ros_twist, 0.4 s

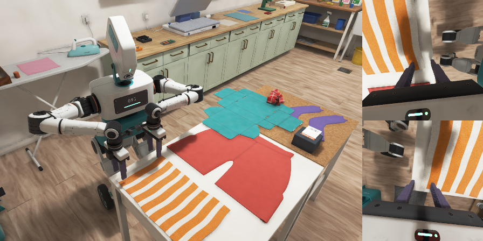R 432 -230 189, 0 0 -100, 99 14 0, 55. L 402 -18 189, 0 0 -100, -99 -14 0, 55. Base. Camera 1244 -512 1099, -64 50 -59, 60 80 3

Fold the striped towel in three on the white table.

right_twist: {linear: {x: 0.003, y: 0.005, z: -0.043}, angular: {x: 0.00, y: 0.00, z: 0.00}}
right_gripper: {position: 0.056}
left_twist: {linear: {x: 0.005, y: 0.003, z: -0.041}, angular: {x: 0.01, y: 0.01, z: -0.01}}
left_gripper: {position: 0.055}
cmd_vel: {linear: {x: 0.000, y: 0.000}, angular: {z: 0.000}}
